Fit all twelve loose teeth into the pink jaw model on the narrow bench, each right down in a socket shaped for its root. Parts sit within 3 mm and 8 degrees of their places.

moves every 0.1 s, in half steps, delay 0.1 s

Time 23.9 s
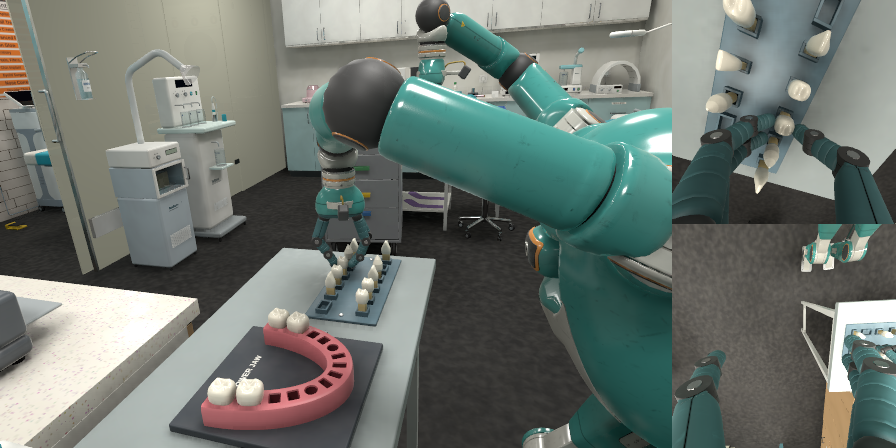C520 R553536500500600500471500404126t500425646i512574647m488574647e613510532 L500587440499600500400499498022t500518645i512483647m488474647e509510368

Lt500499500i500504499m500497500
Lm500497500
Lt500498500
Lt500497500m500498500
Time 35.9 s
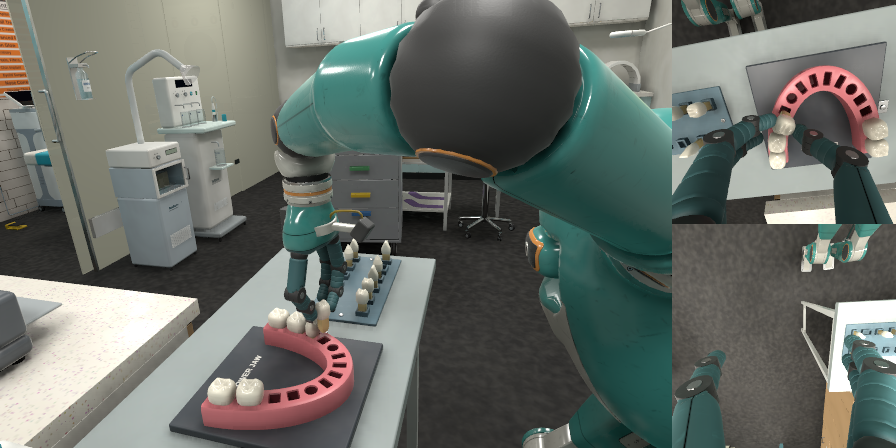C520 R553536500500600500471500404126t500425646i512574647m488574647e613510532 L491575376500600501451501413023t500517646i512484647m488469647e520504308

L499522502
L500522500499500502500
L500522500
L500522500
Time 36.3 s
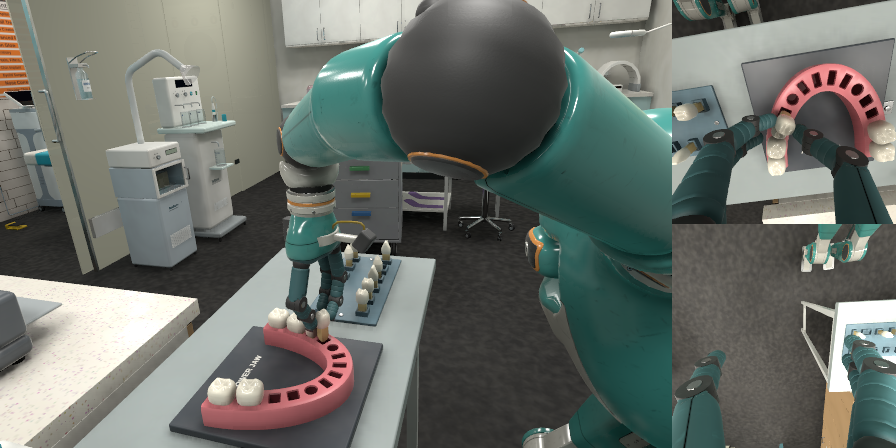C520 R553536500500600500471500404126t500425646i512574647m488574647e613510532 L491580376497600499452498412023t500517646i512484647m488469647e519505309

L500522500
L500520500
L500512500
hold
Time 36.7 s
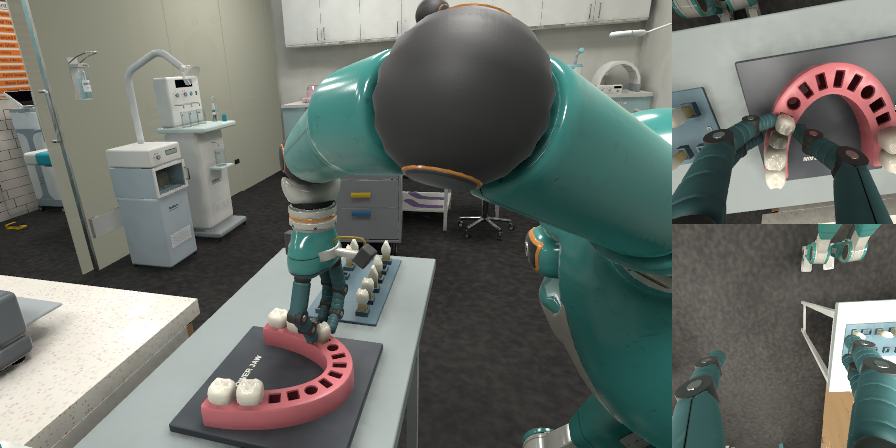C520 R553536500500600500471500404126t500425646i512574647m488574647e613510532 L491584377497600499452498412023t500517646i512484647m488469647e518506309

Lt500500499
hold
Lt500500499i500502500
Lt500499500i500501500
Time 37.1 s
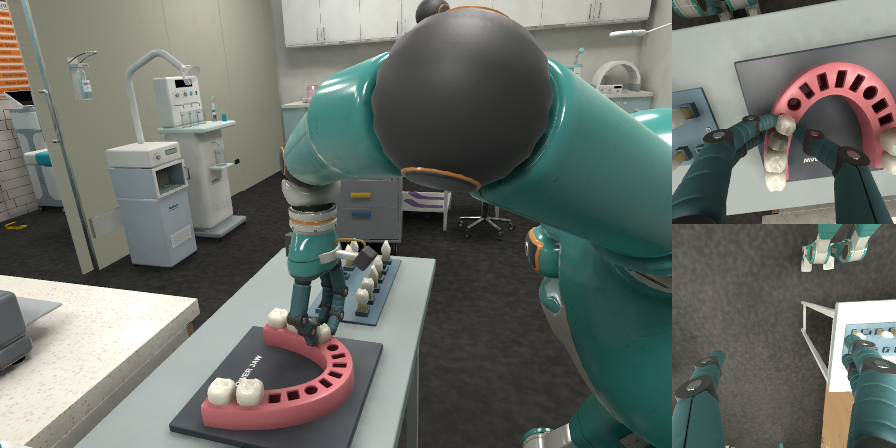C520 R553536500500600500471500404126t500425646i512574647m488574647e613510532 L491584377497600499452498412024t500518645i512485647m488469647e518506309

Lt500500501i500499500m500499500
L500498500t500501500i500497500m500497500
Lt500503500i500496500m500496500
L500500500t500504500i500495500m500495500
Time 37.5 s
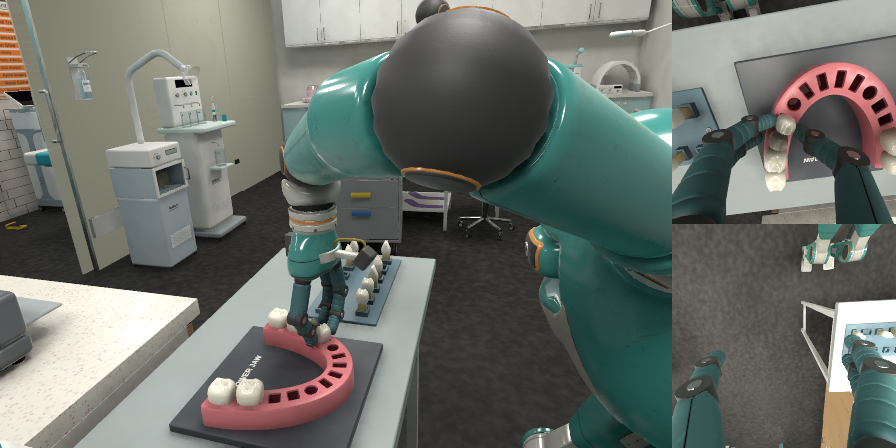C520 R553536500500600500471500404126t500425646i512574647m488574647e613510532 L491584377497600499452498412026t500519646i512483647m488468647e518506309

Lt500512500i500487500m500492500
Lm500496500
L500484500t500505500i500494500m500502500
L499454502m500506500
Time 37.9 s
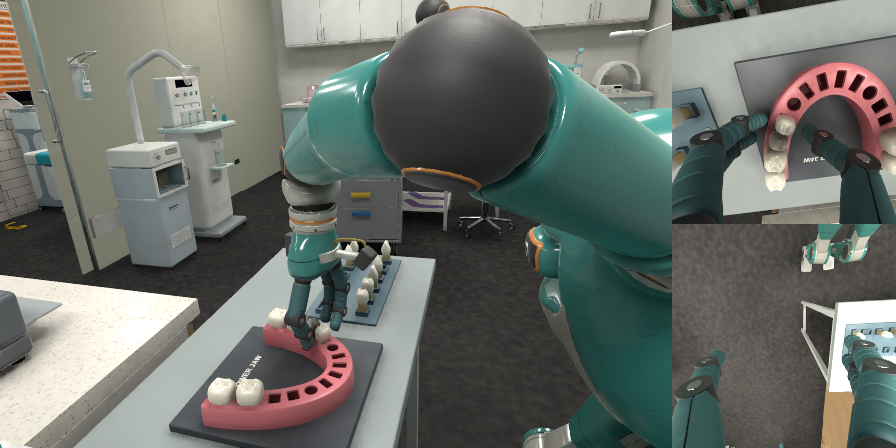C520 R553536500500600500471500404126t500425646i512574647m488574647e613510532 L491583377497600499452498412046t500530646i512472647m488462647e518506309

L504444522500508500500m500508500
L509460553500522500500m500508500e491476543
L513480578499532497500m500506500e479478567
L514492588499536497500e476484578
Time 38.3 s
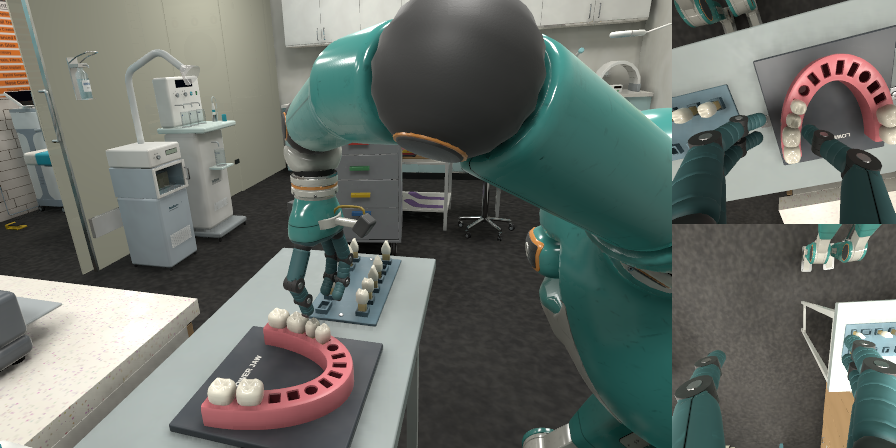C520 R553536500500600500471500404126t500425646i512574647m488574647e613510532 L492574384497600499443498418040t500529646i512472647m488470647e518503313

L516500591501536498500
L514502590501536498500
L516502591500536500500
L516502589502536501500
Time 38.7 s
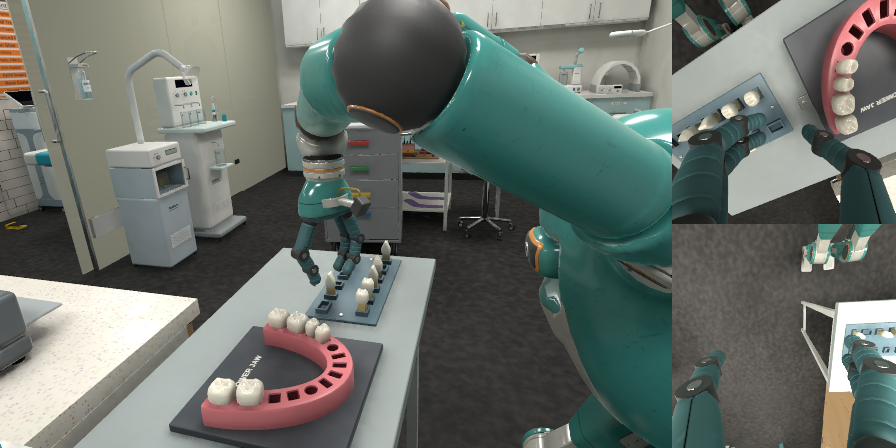C520 R553536500500600500471500404126t500425646i512574647m488574647e613510532 L496574406498600499421498439039t500528646i512473647m488472647e512501335

L514502588503536499500
L514502590501536498500
L514502590500536500500
L516502589500536500500e503510585
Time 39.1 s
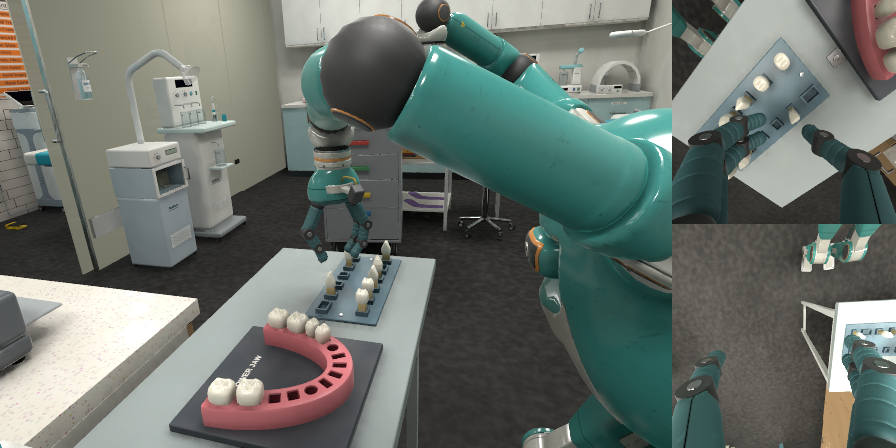C520 R553536500500600500471500404126t500425646i512574647m488574647e613510532 L499574423499600500408499460039t500528646i512473647m488472647e510503348

L516500589500536500500e508512582
L516502589501536498500e511518585
L513510579501532498500
L509518564502526501500
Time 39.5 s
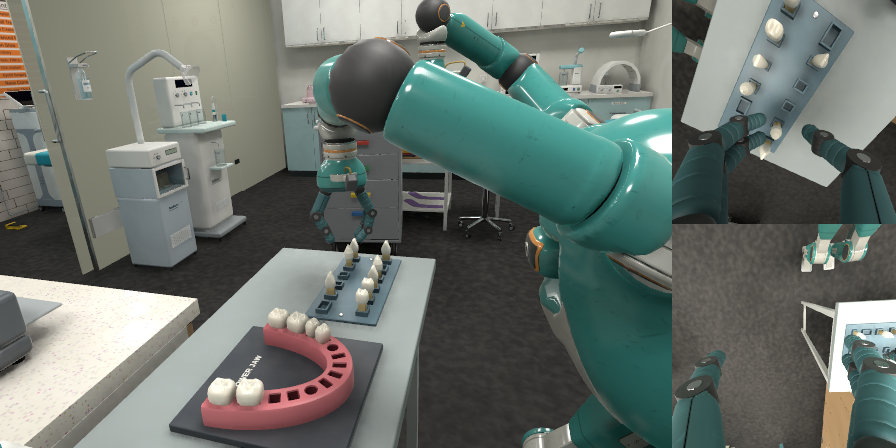C520 R553536500500600500471500404126t500425646i512574647m488574647e613510532 L502575442500600499401500486039t500528646i512473647m488472647e511506367

L506518542502516501500
L503510518
hold
hold
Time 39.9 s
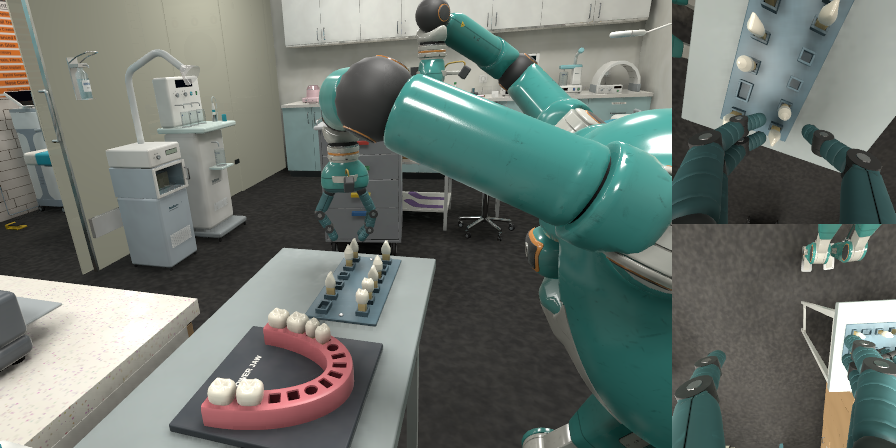C520 R553536500500600500471500404126t500425646i512574647m488574647e613510532 L503578450500600500400500496039t500528646i512473647m488472647e512510376

hold
hold
L502522501t500495500i500506500m500505500
L503542499499502502500
L503546499t500495500m500505500
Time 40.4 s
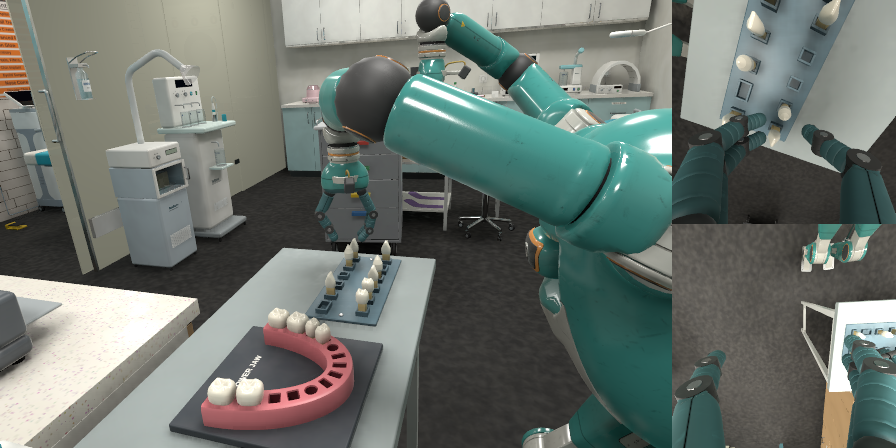C520 R553536500500600500471500404126t500425646i512574647m488574647e613510532 L504579450500600500400500495037t500528646i512473647m488473647e512511376

L500536500t500497499i500502499
L500522500t500494499i500505499m500505499
Lt500499500i500501500m500501500
Lm500501500
